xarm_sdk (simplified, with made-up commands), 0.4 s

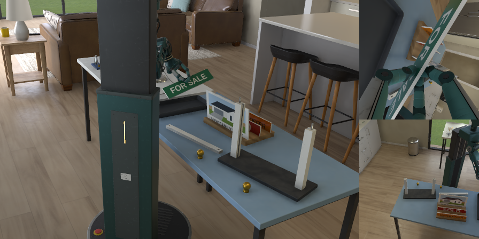R 504 -107 179, -28 -78 -56, -53 -36 77, 0, tips 0 -13 151, 5 3 152, -5 3 152. Base. Camera -1541 -537 890, 89 20 -41, 24 -97 3
arm.set_servo_cartesian([503.6, -107.1, 178.9, 126.2, -18.4, -32.8])
arm.set_gripper_position(0)
arm.move_thumb(0.0, -13.1, 151.3)
arm.move_index(5.1, 2.9, 151.6)
arm.move_middle(-5.0, 2.9, 152.2)
base.move(0.0, 0.0, 0.0)

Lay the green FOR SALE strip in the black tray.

arm.set_servo_cartesian([494.1, -67.1, 102.8, 129.9, -7.9, -37.8])
arm.set_gripper_position(241)
arm.move_thumb(0.0, 17.1, 130.5)
arm.move_index(-29.9, -17.1, 115.5)
arm.move_middle(31.7, -18.4, 113.6)
base.move(0.2, 0.0, 0.0)
